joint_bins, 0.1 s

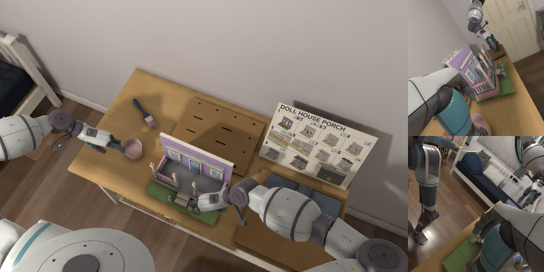R joints 101 59 -121 128 102 -36 -54, 387 -121 142, 2 3 -100, -27 96 2, 60, tips 21 20 153, 34 100 155, 9 101 154. L joints 98 83 -114 110 139 -42 -85, 489 348 174, 6 -25 -97, -22 94 -26, 46, tips 21 -12 153, 21 -103 154, 9 -54 93. Torso joints 554. Base. Camera 79 -208 1441, 42 15 -89, 32 -95 0

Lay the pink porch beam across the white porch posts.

127 131 131 123 138 114 105 93 128 130 128 128 125 128 128 125 128 128 128 128 128 128 128 128 99 128 128 128 128 128 128 128 128 128 128 128 128 128
